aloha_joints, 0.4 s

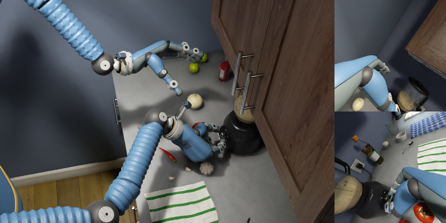R joints 66 9 107 61 17 76 -6, 987 -77 1001, 81 32 -49, 6 -87 -48, 13, tips 28 47 197, 29 99 200, 11 72 102, -18 69 90. L joints 125 15 29 100 7 48 34, 914 84 1249, 65 -66 -38, -74 -65 -13, 154, tips 25 17 196, 37 -167 198, 7 -168 200, -22 -168 194. Torso joints 386. Camera 425 -872 2362, 24 57 -78, 92 -39 0
[2.184, 0.257, 0.505, 1.751, 0.122, 0.845, 0.600, 1.00, 0.025, 0.017, 0.196, 0.037, -0.167, 0.198, 0.007, -0.168, 0.200, -0.022, -0.168, 0.194, 1.159, 0.153, 1.872, 1.072, 0.302, 1.318, -0.101, 0.08, 0.028, 0.047, 0.197, 0.029, 0.099, 0.200, 0.011, 0.072, 0.102, -0.018, 0.069, 0.090, 0.386]

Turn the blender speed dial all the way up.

[2.185, 0.257, 0.505, 1.751, 0.121, 0.844, 0.599, 1.00, 0.026, 0.018, 0.196, 0.037, -0.167, 0.199, 0.007, -0.168, 0.199, -0.022, -0.169, 0.194, 1.100, 0.227, 2.009, 1.140, 0.429, 1.197, -0.066, 0.00, 0.028, 0.061, 0.194, 0.031, 0.084, 0.195, 0.011, 0.071, 0.102, -0.018, 0.068, 0.090, 0.385]
